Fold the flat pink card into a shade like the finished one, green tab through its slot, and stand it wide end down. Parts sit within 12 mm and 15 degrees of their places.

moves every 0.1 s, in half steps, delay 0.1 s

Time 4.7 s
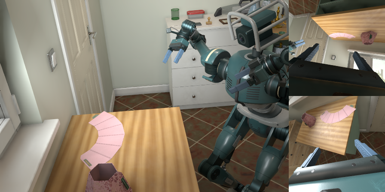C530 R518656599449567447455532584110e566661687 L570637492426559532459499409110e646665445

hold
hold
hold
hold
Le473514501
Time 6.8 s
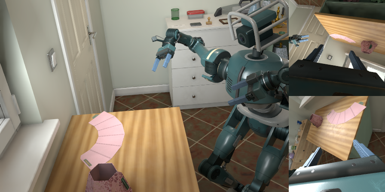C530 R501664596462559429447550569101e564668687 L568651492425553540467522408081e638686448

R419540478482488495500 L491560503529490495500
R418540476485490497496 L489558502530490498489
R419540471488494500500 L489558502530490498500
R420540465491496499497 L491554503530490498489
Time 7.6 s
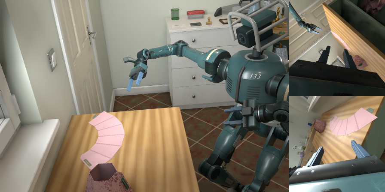C530 R463683581470547417443562555088e535668676 L564677493419533548482565426041e655717462

R427538448507512507500 L488544504527488499500
R429536444510514507497 L489542502529488500497
R431534441512516508500 L491542503529488500500
R435532439513520509500 L491540503526488500500
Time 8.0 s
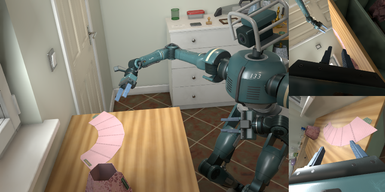C530 R449690570462550422446556563081e524668668 L561686494415524547488578439032e660725469

R439530439518522509500 L490536505526488500500
R442530439520524510496e442500427 L490534505528488501500
R445528438520526510500e447498423 L489534502526488500500
R449524439520526510500e450496415 L489534502526488500500
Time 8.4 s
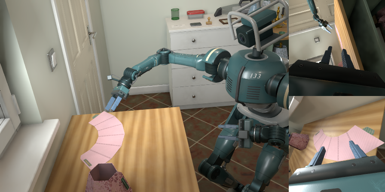C530 R436698557447557437454542578077e512670654 L559693494411514543492589455032e665732481

R453522441522526510500 L490530505526486500500
R456518443522528510500 L490528505526486500500
R459516445521528511500 L491526503524486499500
R461516446521528511500 L491524503525486497500
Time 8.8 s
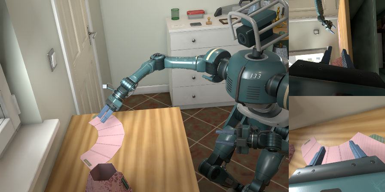C530 R426703544432561459468525591077e502669634 L557700495407506536496596474032e668738492

R464514448521528509500 L490522505524486499500
R469512452521526509500 L490522505523486501500
R475510458518522509500 L491518503520488499500
R482508465515520507500 L493514503516490498500
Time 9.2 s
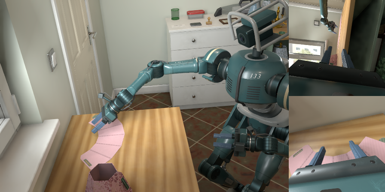C530 R418707532422561486487506599077e499670605 L554706496403500526499600493032e669742506

R487504475511514505500 L496508502513492499500
R491502485507508504500 L497504501
R496502495 L499502502503498499500
hold
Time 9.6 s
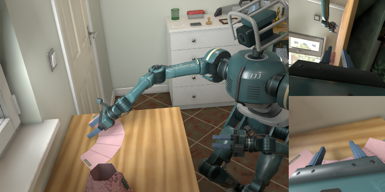C530 R416708529419559495494500600077e500671596 L554707496402500522499600499032e669743509

hold
hold
R501508498
R502518497498502499500
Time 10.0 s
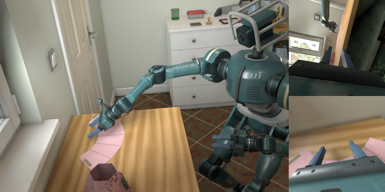C530 R416709529419559495494500600077e500671595 L554707496402500522500600500032e669743510

R505530496
R509534497499502497500
R514526500
R523514501498500499500
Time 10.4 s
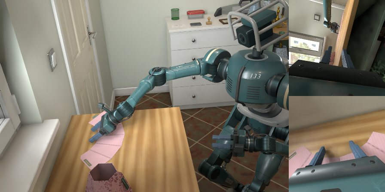C530 R417715528420560496496501600077e500673594 L554707496402500522500600500032e669743510

R544510498e495494526
R564512494500500496500e494490520
R580512490
R589512488502502494500
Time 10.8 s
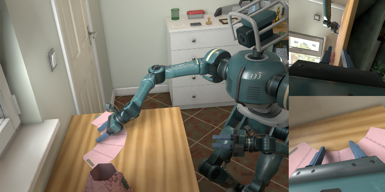C530 R427714527420559495496502600077e499672599 L554707496402500522499600500032e669743510

R590514489500500493500
R592514490500498493500
R591514495500496493500
R591514495500494493500
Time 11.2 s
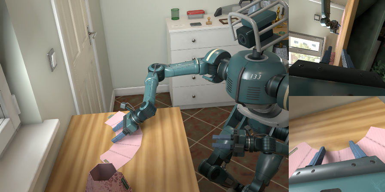C530 R446714526421561495495502600077e499671602 L554707496402500522499600500032e668744509

R592512498500492493500
R587512499500492493500
R572512499500492493500
R553512499500494493500
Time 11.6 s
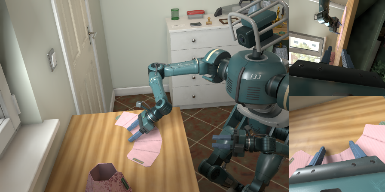C530 R465714525422562490488501599077e499672605 L554707496402500522499600500032e668744509

R531512501500496493500
hold
hold
R513512501500492496500
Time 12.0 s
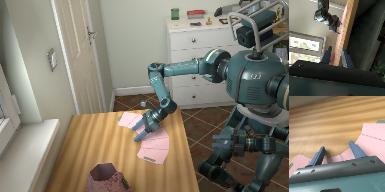C530 R468714525423562489486501599077e499672606 L554707496402500522500600500032e668744509

R519512503499484497500
R531512503500476496500e499492535
R543512507502472494500
R556514510503472492500
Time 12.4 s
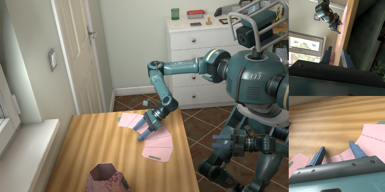C530 R472714526424562478473501596077e498671610 L554707496402500522499600500032e668744509

R562514511503478492500
R571514512503486492500
R581514512504492491500
R583514511
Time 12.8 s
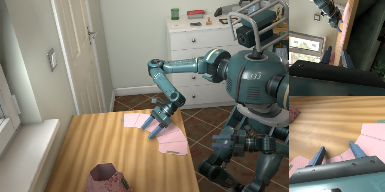C530 R486714528429563469461501592077e499671616 L554707496402500522500600500032e668743509

R586514511503494492500
R583514511503492492500e499500483
R579514511504490491500
R566514509504492491500
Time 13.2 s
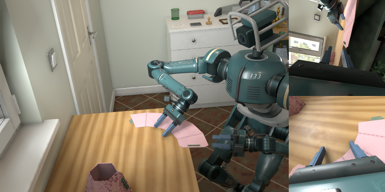C530 R500714530430564467458501591077e499671613 L554707496402500522500600500032e669743510

R548510507503494492500
R530490505
R513466501 L500500500
R498446496
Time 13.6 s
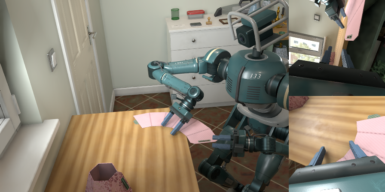C530 R507711531433566465455501589077e499670610 L554707496402500522500600500032e669743510

R493448496501500498500
R497468498
R498488499
hold
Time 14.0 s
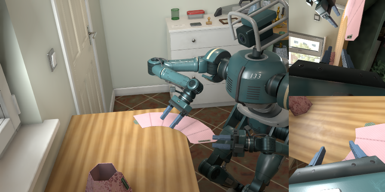C530 R507704531434567466455501589077e499666611 L554707496402500522500600500032e669743510

hold
R500502500
Re500492500 L500502500
Re499486502 Le506486509
R500502500e500486500 Le508476513
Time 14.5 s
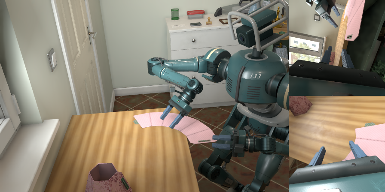C530 R507704531434566466455501589077e499664611 L554707496402500522500600500032e669742510

Re500486500 Le511468512
R500502500e500484500 Le512466510
R502500501e500486500 Le512468508
Re500488500 L500500500e508474505
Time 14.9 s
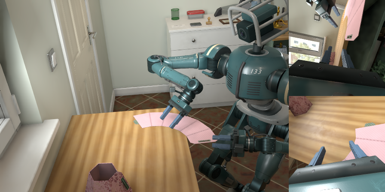C530 R507704531434566466455501589077e498661610 L554707496402500522499600500032e672734513

R500498500 Le504482505
hold
R500500500
hold
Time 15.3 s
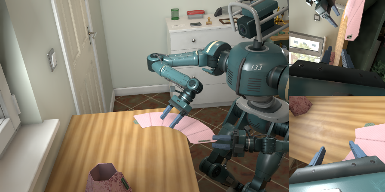C530 R507704531434566466455501589077e498660610 L553707496402500522500600500032e672732513

hold
hold
R499500497 L499500497
R499500494 L500500496 B499499500
R500500493 L500500493 B497498500
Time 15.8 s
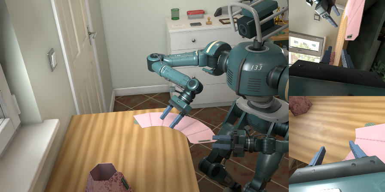C530 R507704530434566466455501589077e498660610 L553707496402500522500600500032e672732513

R498500492 L498500492 B496496500
R498500489 L498500489 B496496500
R497500486 L498500484 B495495501
R498500484 L499500483 B494494501
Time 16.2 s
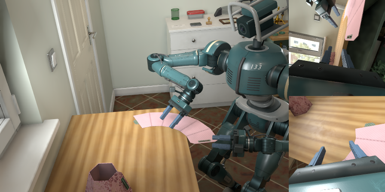C530 R506704530434566466455501589077e499660610 L554707496402500522500600500032e672732514

R499500483 L498500482 B494493501
R498500482 L496500481 B493493500
R497500479 L496500476 B492492500
R496498476 L499500476 B491491501
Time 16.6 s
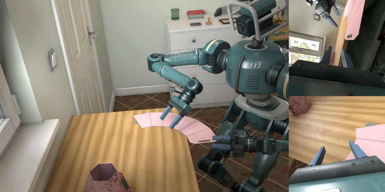C530 R506704531434566466454501589077e499660611 L553707496402499522499600500032e671732516

R497500475 L497500475 B491491501
R496500473 L496500473 B490490501
R497500472 L495500471 B490490501
R497500472 L495500471 B489489501
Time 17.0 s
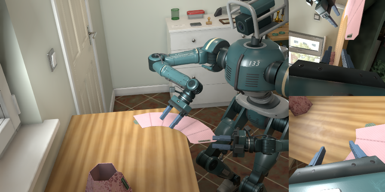C530 R506704530434567465454501589077e500660611 L553707496402499521499600500032e670732517

R496500469 L496500469500502500500 B489489501
R495500471 L496500469 B489489501
R495500471 L495500468 B488488501
R496500469 L495500468 B488488501
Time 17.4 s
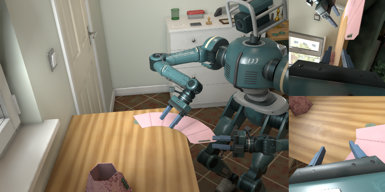C530 R506704530434567465454501589077e502661613 L553707496402499522499600500032e668731521

R496500469500502500500 L496500469 B488488501
R497500467 L496500466 B489489501
R496500469 L496500466 B489489501
R495500471 L496500469 B489488501
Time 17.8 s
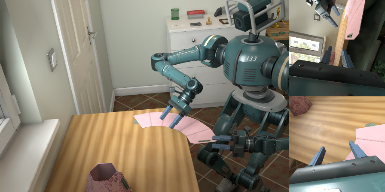C530 R506704530434567466455501589077e504661614 L553707496402499522499600500032e667730524

R496500469 L496500469 B488488501
R495498471499500502500e508492477 L496500469 B489489501
R497498472 L498500470 B490490501
R496500473 L497500472 B490490501
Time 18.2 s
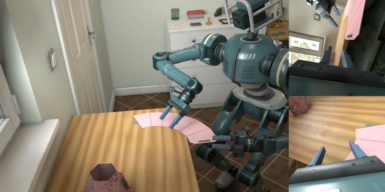C530 R506704530434566465454501589077e506661615 L553707496402499522499600500032e665729527

R496500476 L496500473 B490490500
R498500477 L496500476 B491491500
R498500477 L495500478 B492492501
R497500479 L497500479 B492493501
